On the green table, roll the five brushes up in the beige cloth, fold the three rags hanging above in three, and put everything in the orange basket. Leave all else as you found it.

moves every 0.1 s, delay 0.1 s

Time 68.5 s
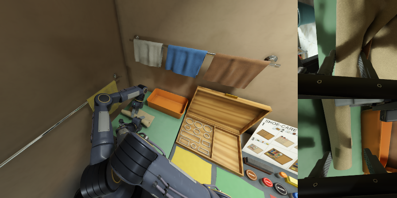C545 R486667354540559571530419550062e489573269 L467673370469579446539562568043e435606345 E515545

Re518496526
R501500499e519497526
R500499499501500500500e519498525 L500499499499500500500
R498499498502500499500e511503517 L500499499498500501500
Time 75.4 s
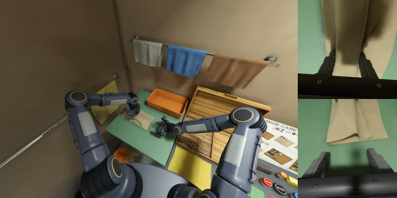C545 R508682350433564539550500587080e596588304 L469683374500600500550500586043e413589331 E515545

hold
hold
hold
hold
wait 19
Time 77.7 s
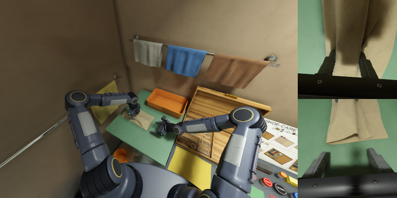C545 R508682350433564539550500587080e596588304 L469683374500600500550500586043e413589331 E515545

hold
hold
L500500499501500500497
L500500499
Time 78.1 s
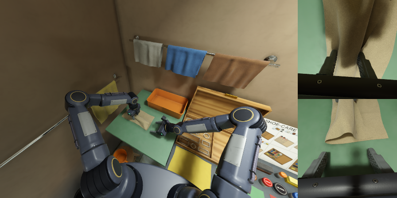C545 R508682350433564539550500587080e596588304 L469683374500600500550500586040e413589331 E515545

hold
L500500499500500500497
hold
L501500499500500500497
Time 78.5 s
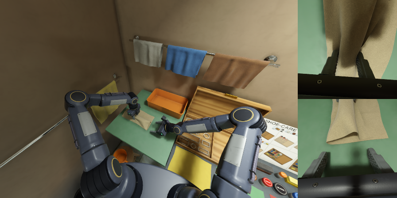C545 R508682350433564539550500587080e596588304 L469683374500600501550499586034e413589331 E515545

hold
L500500498500500500497
hold
L500500499500500500497
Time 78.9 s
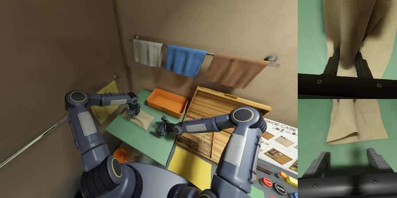C545 R508682350433564539550500587080e596588304 L469683374500600501550499586030e413589331 E515545

L500500499500500500524
hold
L500499499500500500536
L500499498
L500499498501500500540
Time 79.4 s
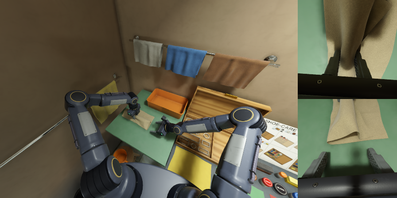C545 R508682350433564539550500587080e596588304 L469683374500600500550500586027e413589331 E515545

L499499497501500500532
L498499496
hold
hold
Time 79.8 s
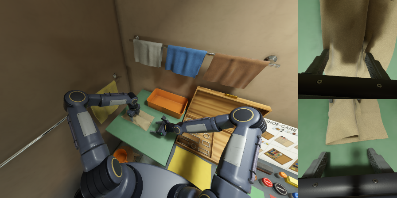C545 R508682350433564539550500587080e596588304 L469683373500600501550499586072e413588330 E515545

L501499499
hold
L501498499500500500504
L500496499
L500495499500500500512
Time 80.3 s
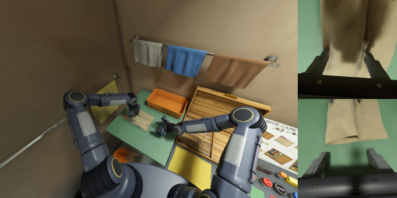C545 R508682350433564539550500587080e596588304 L469682373500600501550499586072e413588330 E515545

L499497497
L499499497500500500520
L499500497
L499500497500500500508
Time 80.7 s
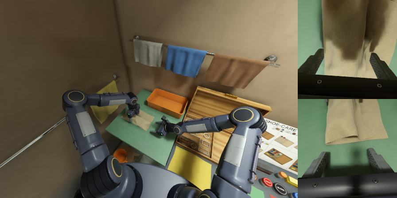C545 R508682350433564539550500587080e596588304 L469681372500600501550499586092e412588329 E515545

L499500496
L499500496
L499502498
L500504499
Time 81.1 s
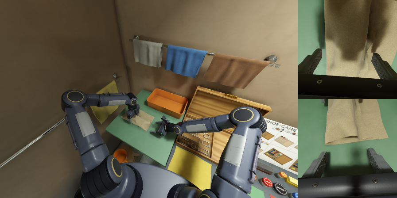C545 R508682350433564539550500587080e596588304 L468682371500600501550499586100e412587329 E515545

L500506499
L500505499e498508502
L500505499e498508502
L501504499500500500497
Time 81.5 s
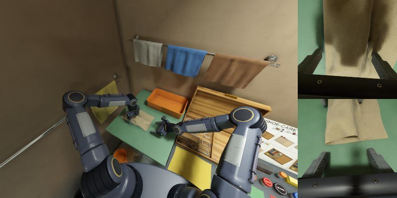C545 R508682350433564539550500587080e596588304 L468684371500600501550499586100e411589329 E515545

L500502498
L500500497
L499499496
L499499497500500500497
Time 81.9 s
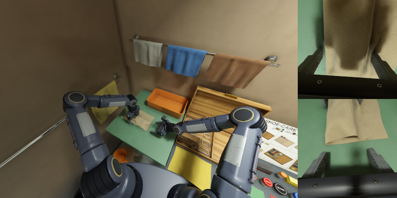C545 R508682350433564539550500587080e596588304 L468685370500600501550499586097e411590330 E515545

L499499497
L499499497500500500497
L499499496
L499500496500500500497
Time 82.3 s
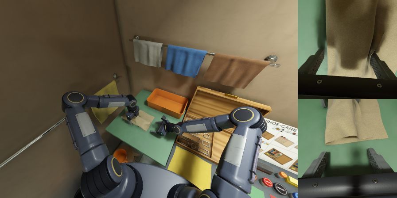C545 R508682350433564539550500587080e596588304 L467685370500600501550499586091e411589329 E515545

L499500497
L499499497500500500497
L499499497
L499499496501500500497
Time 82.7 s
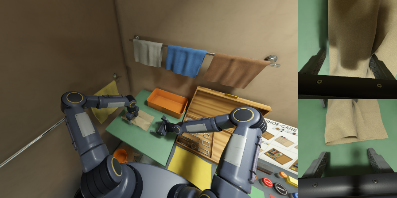C545 R508682350433564539550500587080e596588304 L467685369500600500550499586085e410589329 E515545

L498499496
L498499497500500500497
L499499497
L500499497500500500497
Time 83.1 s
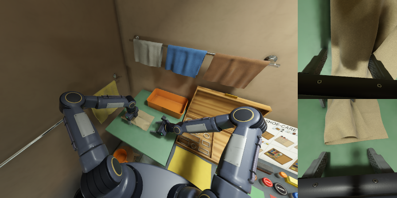C545 R508682350433564539550500587080e596588304 L466685368500600501550499586079e410588328 E515545

L500499498
L500499499500500500497
hold
L500500499500500500497
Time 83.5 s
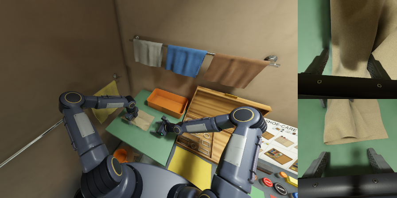C545 R508682350433564539550500587080e596588304 L466685367500600501550499586073e409588328 E515545

hold
L500499499500500500497
hold
L501499499500500500497
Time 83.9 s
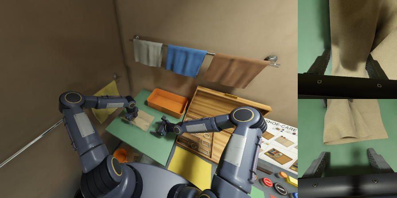C545 R508682350433564539550500587080e596588304 L466685367500600501550499586067e409588328 E515545

hold
L501499499500500500497
L500499499
L500499499500500500497
